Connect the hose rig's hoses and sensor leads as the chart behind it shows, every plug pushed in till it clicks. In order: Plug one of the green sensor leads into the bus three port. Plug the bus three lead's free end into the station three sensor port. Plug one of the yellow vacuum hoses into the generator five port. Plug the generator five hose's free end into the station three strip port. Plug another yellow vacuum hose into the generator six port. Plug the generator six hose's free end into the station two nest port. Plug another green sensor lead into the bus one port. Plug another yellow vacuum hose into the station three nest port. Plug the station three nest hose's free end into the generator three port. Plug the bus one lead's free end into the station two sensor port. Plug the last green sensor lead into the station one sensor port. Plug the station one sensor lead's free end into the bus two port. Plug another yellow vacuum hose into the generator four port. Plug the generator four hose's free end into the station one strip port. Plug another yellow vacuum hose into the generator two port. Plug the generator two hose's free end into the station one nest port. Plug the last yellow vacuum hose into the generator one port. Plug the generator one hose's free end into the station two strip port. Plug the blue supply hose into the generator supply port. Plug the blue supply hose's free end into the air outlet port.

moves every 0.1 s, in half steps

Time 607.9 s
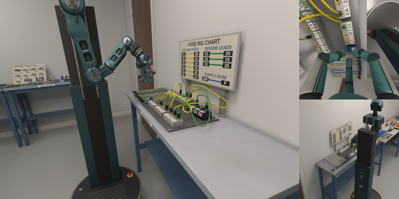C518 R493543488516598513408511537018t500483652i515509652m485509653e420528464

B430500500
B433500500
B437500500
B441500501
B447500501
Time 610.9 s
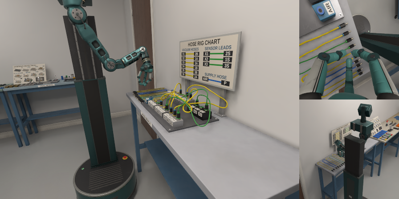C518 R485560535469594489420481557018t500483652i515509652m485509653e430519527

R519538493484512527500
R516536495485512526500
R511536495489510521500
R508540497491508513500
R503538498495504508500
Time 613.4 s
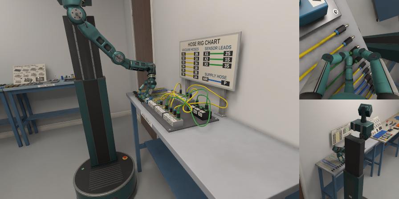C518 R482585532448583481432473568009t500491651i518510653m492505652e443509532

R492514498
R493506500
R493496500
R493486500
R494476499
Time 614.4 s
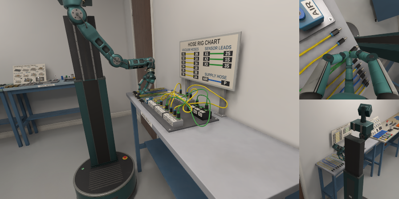C518 R481574532448583482432472568003t500491652i510506649m492505653e439513530

hold
hold
hold
R504496500
R524478501
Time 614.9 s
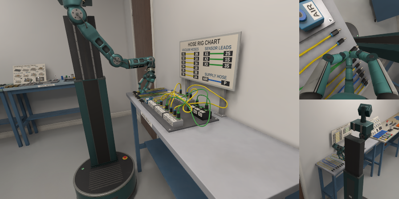C518 R482572532448583481432472568003t500491652i510506649m492505653e439513530

R546456502
R559440503499500498500
R562438501500502496500
R558442502499506487500
R550444502497510480500
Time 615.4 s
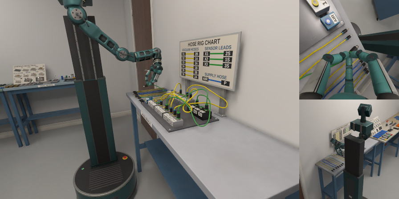C518 R497557533452586482432477570003t500491652i510506649m492505652e450503532

R550442502497512476500
R553440502497514473500
R553442502495514470500
R551442499494516468500
R547444489497516469500
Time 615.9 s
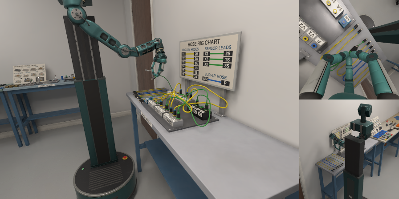C518 R512542533475595484439497579003t500491652i510506649m492505652e454498534

R540448477497516469500
R522460460497516469500
R506472445496516467500
R491484437496516467500m507496496
R481492436495514470500
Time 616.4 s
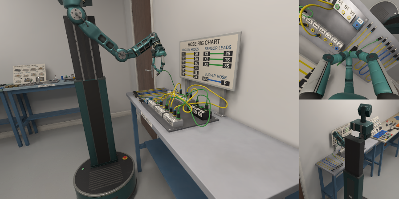C518 R516533520502599483453516587003t500491652i510505649m492505652e450505529

R477498437495514470500
R475500438495516470500
R475502438495518470500
R475502438494516468500
R474502436494516468500
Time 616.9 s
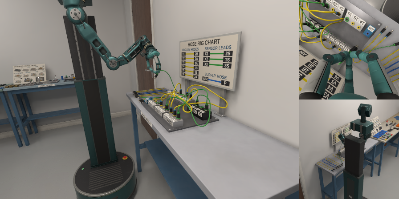C518 R510533503527594477473530591003t500491652i509505649m492505652e436517521

R473502434497516469500
R475502433497516469500
R475504433494516468500
R474512432494516468500
R475526433497516469500
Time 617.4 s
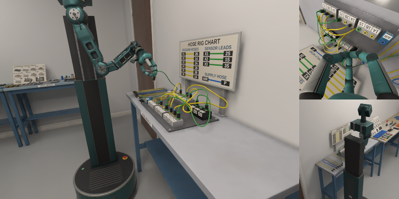C518 R504535485549581469497537593002t500491652i509505649m492505652e419525514

R477546444495516470500
R482562459496514472500
R492572479496512474500
R499572491496510479500
R507570496499508487500
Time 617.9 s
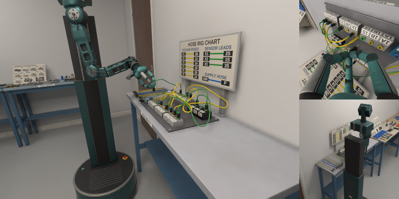C518 R501550477562568461515539591002t500491652i509505649m492505652e404529511

R511564495500504493500
R520548490
R524532485
R517516489
hold
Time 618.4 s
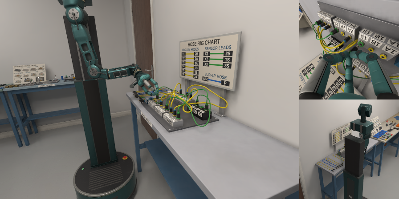C518 R506561474563566460517539591002t500491652i509505649m492505652e407528511

R500500500
hold
hold
hold
hold
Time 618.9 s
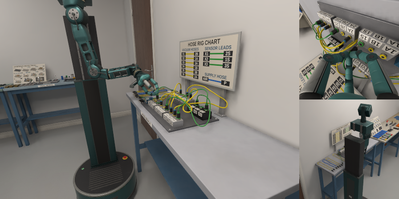C518 R506561474563566460517538591002t500491652i509505649m492505652e407528511

hold
R500508504499502498500
R503514508495502496500
R504510507
hold
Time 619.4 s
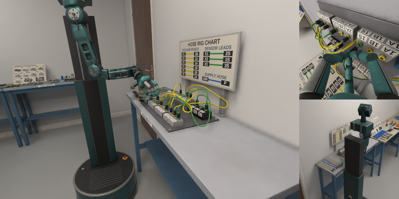C518 R507563475564564458519540590002t500491652i509505649m492505652e407528512

hold
hold
hold
R497504499
R499508498
R499510498
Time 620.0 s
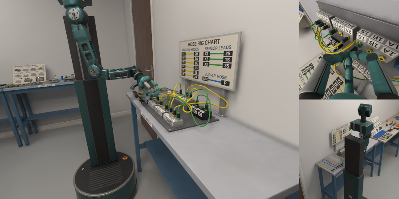C518 R506564475564565458519540590002t500491652i509505649m492504652e407528512

R500508500
R500508500
R500508500
R498510501
R498512501
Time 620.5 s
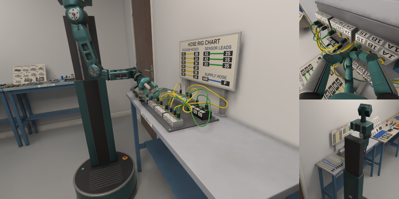C518 R506566475564564458519540590002t500491652i509505649m492504652e407528512

R500514500501500502500
R500516500
R499516498
R499516498
hold
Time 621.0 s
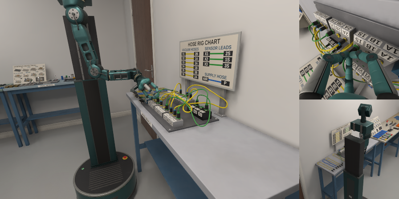C518 R506567475564564458519540590002t500491652i509505649m492504652e408528512

hold
R499506498
R499498498503500505500
R501496497510500515500t500503498i501501501m504498497
R502496496517500527500t500497499i503502502m499501499
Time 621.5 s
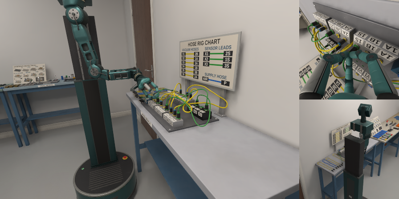C518 R506567475561568460517538591002t500491652i509505649m492505652e408528512

R503496498520500532500t500494500i504502503m495503500
R505496497520500532500t500494501i503502503m495503501
R508494495522500531500m495503501
R511492495523500533500m498501501
R511494495521498534500
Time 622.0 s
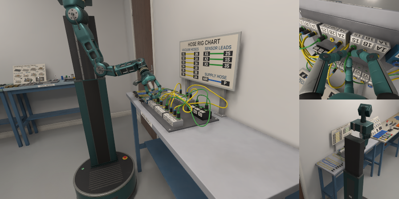C518 R507566475538589475508523597014t500485653i513508653m487508653e421524509

R508494495520498532500
R508494495520500532500
R508494495520500532500t500504500i497498500m503498500
R508496495522500531500t500504498i495497497m505497497
R507496496521500529500t500515492i481489488m519489488
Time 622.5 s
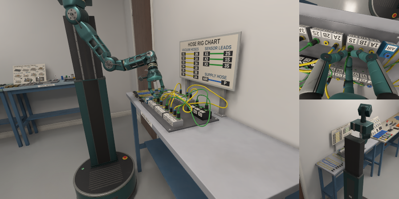C518 R508565474510599494502506600009t500487652i511506652m489506652e438516504

R503498498512500519500t500502499i498499499m502499499
Rt500511495i488493493m515491491
R498500501t500523485i476486479m529483476
R497504499500500500500t500530478i469482468m536479464
R497506499t500528480i471483472m533481468
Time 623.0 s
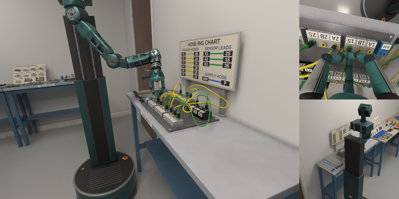C518 R509566474501600499502501600000t500491650i504502648m493504650e443512503

R498508501t500526482i473484475m531482471
R498514501t500525483i474485476m530483472
R497522499t500524484i474485477m530483474
R496528500i475485477m529483474
R493532500i475485478
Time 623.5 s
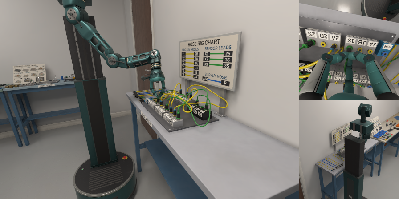C518 R509566474503600499502501600000t500491650i504502648m493504650e443512503

R492536498
R492538498
R493530500t500524484i474485477m529483474
Rt500525483i473484475m530483473
R493530500
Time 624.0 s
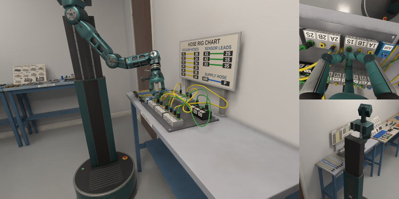C518 R509568474503600499502501600000t500492650i504502648m494504649e443513503

hold
hold
R497514499
R501500497
R502496496t500518489i481489484m523487482
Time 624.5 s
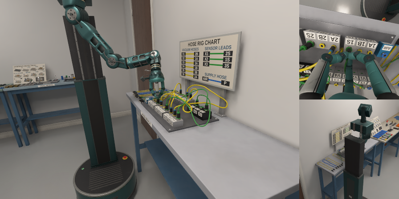C518 R509567474501600499502501600000t500492650i504502648m493504650e443513503

R502492499t500503498i497498498m506496496
R493484504t500492502i509505504m493504502
R486474508t500491502i512507504m491505502
R481460512497500495500t500491502i512507504m492505501
R478452514495500492500t500497501i506503502m494503501
